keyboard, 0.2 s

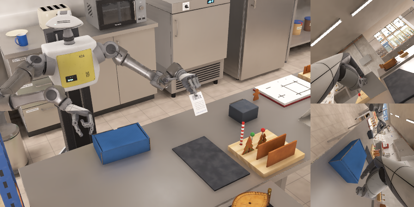R -366 911 1320, 17 82 -54, 95 1 32, 14, tips 15 29 134, 16 72 136, 7 47 80, -11 44 71. L 174 865 1570, 37 64 -67, -32 77 56, 0, tips 17 -44 133, 18 -56 135, 7 -49 68, -11 -47 60. Base. Camera 1897, -2 50 86, 100 4 0

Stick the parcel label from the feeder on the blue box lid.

L> a44 s20
